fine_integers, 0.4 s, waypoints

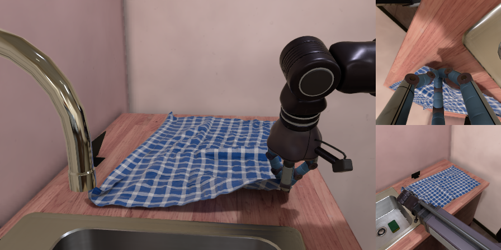R 353 -374 66, -30 -27 -91, 81 -57 -10, 0, tips 0 -6 145, 8 2 146, -7 4 147. Camera 896 -37 369, -63 -71 -30, -75 66 -1
35348,-37406,6584,26308,13973,-6169,0,0,-559,14538,778,197,14571,-744,399,14678

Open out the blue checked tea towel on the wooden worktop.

35340,-37406,3652,26311,13976,-6161,0,0,-20,14264,-205,-130,14067,366,-177,14033
